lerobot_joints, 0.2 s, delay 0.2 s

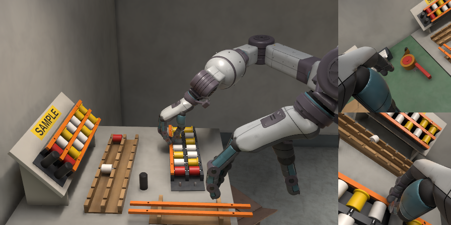R joints 130 67 -102 124 56 -64 64, 693 -261 58, 2 0 -100, 100 5 2, 0, tips 22 51 152, 34 67 155, 9 65 153. L joints 91 82 -16 130 88 -99 42, 519 399 334, 0 0 -100, -100 0 0, 119, tips 22 14 152, 30 -130 154, 6 -130 154. Torso joints 348. Base. Camera 654 929 726, 4 -91 -42, -100 -4 0
{"right_j1.pos": 130.1, "right_j2.pos": 67.1, "right_j3.pos": -101.6, "right_j4.pos": 124.3, "right_j5.pos": 55.9, "right_j6.pos": -63.8, "right_j7.pos": 63.6, "right_grip.pos": 0, "right_thumb_x.pos": 21.9, "right_thumb_y.pos": 51.2, "right_thumb_z.pos": 151.8, "right_index_x.pos": 33.7, "right_index_y.pos": 67.0, "right_index_z.pos": 154.7, "right_middle_x.pos": 9.0, "right_middle_y.pos": 65.2, "right_middle_z.pos": 152.7, "left_j1.pos": 91.4, "left_j2.pos": 82.4, "left_j3.pos": -15.8, "left_j4.pos": 129.7, "left_j5.pos": 88.3, "left_j6.pos": -99.1, "left_j7.pos": 42.0, "left_grip.pos": 100, "left_thumb_x.pos": 21.5, "left_thumb_y.pos": 13.6, "left_thumb_z.pos": 151.9, "left_index_x.pos": 29.9, "left_index_y.pos": -129.6, "left_index_z.pos": 153.6, "left_middle_x.pos": 5.8, "left_middle_y.pos": -130.1, "left_middle_z.pos": 154.5, "t1.pos": 347.9, "forward.pos": 0.0, "left.pos": 0.0, "turn_left.pos": 0.0}

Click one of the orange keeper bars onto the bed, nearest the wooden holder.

{"right_j1.pos": 132.8, "right_j2.pos": 66.9, "right_j3.pos": -101.8, "right_j4.pos": 124.1, "right_j5.pos": 59.6, "right_j6.pos": -65.2, "right_j7.pos": 62.2, "right_grip.pos": 0, "right_thumb_x.pos": 22.4, "right_thumb_y.pos": 59.5, "right_thumb_z.pos": 149.6, "right_index_x.pos": 32.4, "right_index_y.pos": 59.9, "right_index_z.pos": 152.7, "right_middle_x.pos": 8.1, "right_middle_y.pos": 61.2, "right_middle_z.pos": 152.0, "left_j1.pos": 91.3, "left_j2.pos": 82.4, "left_j3.pos": -15.8, "left_j4.pos": 129.7, "left_j5.pos": 88.3, "left_j6.pos": -99.0, "left_j7.pos": 42.0, "left_grip.pos": 100, "left_thumb_x.pos": 21.5, "left_thumb_y.pos": 13.6, "left_thumb_z.pos": 151.9, "left_index_x.pos": 29.9, "left_index_y.pos": -129.6, "left_index_z.pos": 153.6, "left_middle_x.pos": 5.8, "left_middle_y.pos": -130.1, "left_middle_z.pos": 154.5, "t1.pos": 348.4, "forward.pos": 0.1, "left.pos": -0.2, "turn_left.pos": 0.0}
